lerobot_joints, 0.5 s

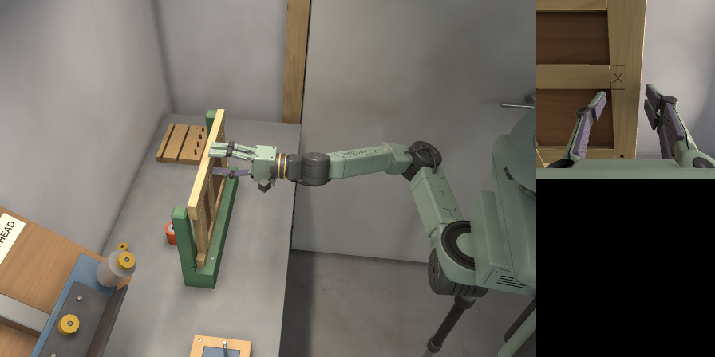R joints 81 89 -71 123 -149 39 -27, 833 -114 283, 99 12 0, 0 1 100, 62. Torso joints 612. Base. Camera 534 673 1059, 15 -69 -71, -97 -22 1
{"j1.pos": 81.4, "j2.pos": 89.5, "j3.pos": -71.2, "j4.pos": 122.7, "j5.pos": -148.9, "j6.pos": 38.8, "j7.pos": -26.6, "grip.pos": 51, "t1.pos": 612.1, "forward.pos": 0.0, "left.pos": 0.0, "turn_left.pos": 0.0}

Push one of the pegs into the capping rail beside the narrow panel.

{"j1.pos": 85.1, "j2.pos": 88.9, "j3.pos": -70.3, "j4.pos": 126.8, "j5.pos": -147.6, "j6.pos": 39.3, "j7.pos": -26.8, "grip.pos": 51, "t1.pos": 612.2, "forward.pos": 0.0, "left.pos": 0.0, "turn_left.pos": 0.0}
